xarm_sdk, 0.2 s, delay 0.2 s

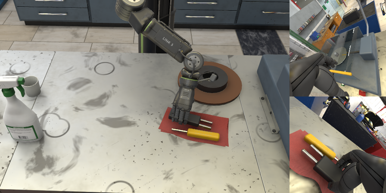R 526 -491 30, 0 0 -100, 48 -88 0, 35, tips 12 14 104, 17 61 105, 4 62 105, -10 61 102, -24 74 92. L 569 -30 399, 0 0 -100, -100 0 0, 81, tips 13 10 103, 18 -89 104, 3 -90 105, -11 -90 102, -24 -88 86. Camera 939 -1079 827, -52 49 -70, 68 73 0
right.set_servo_cartesian([525.6, -490.9, 29.8, 179.9, 0.2, 28.5])
right.set_gripper_position(366)
right.move_thumb(12.2, 14.3, 104.4)
right.move_index(17.4, 61.5, 105.3)
right.move_middle(3.6, 61.7, 105.0)
right.move_ring(-10.2, 61.4, 102.0)
right.move_little(-23.5, 73.8, 92.1)
left.set_servo_cartesian([568.7, -29.7, 398.5, 179.9, 0.1, -90.0])
left.set_gripper_position(850)
left.move_thumb(12.6, 10.3, 103.3)
left.move_index(17.7, -89.0, 104.2)
left.move_middle(3.3, -89.5, 105.2)
left.move_ring(-10.5, -90.1, 102.1)
left.move_little(-23.7, -87.9, 85.7)

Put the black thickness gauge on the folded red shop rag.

right.set_servo_cartesian([524.7, -491.0, 18.1, 179.8, 0.1, 28.9])
right.set_gripper_position(390)
right.move_thumb(12.2, 13.2, 104.4)
right.move_index(17.4, 62.6, 105.3)
right.move_middle(3.5, 62.7, 105.0)
right.move_ring(-10.2, 62.5, 101.9)
right.move_little(-23.5, 74.8, 92.1)
left.set_servo_cartesian([568.3, -29.7, 398.6, 179.9, 0.0, -90.0])
